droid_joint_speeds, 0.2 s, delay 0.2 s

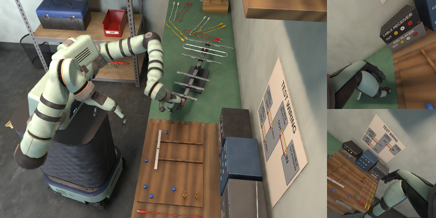R joints 142 80 -55 89 159 -152 107, 483 -266 454, 0 0 -100, 100 0 0, 81, tips 13 -10 103, 18 89 104, 3 90 105. L joints 124 49 -90 100 116 -121 160, 601 106 118, 1 1 -100, -73 -68 -1, 21, tips 12 -22 105, 17 -56 105, 3 -56 105. Torso joints 92. Base. Camera 814 -737 1134, -20 62 -76, 95 30 -1

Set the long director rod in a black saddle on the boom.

[0.00, 0.00, 0.00, 0.00, 0.00, 0.00, 0.00, 0.00, 0.000, 0.000, 0.000, 0.000, 0.000, 0.000, 0.000, 0.000, 0.000, -0.16, -0.39, 0.17, -0.04, -0.38, 0.23, -0.43, 0.74, 0.000, 0.000, 0.000, 0.000, 0.000, 0.000, 0.000, 0.000, 0.000, 0.000, 0.000, 0.000, 0.00]
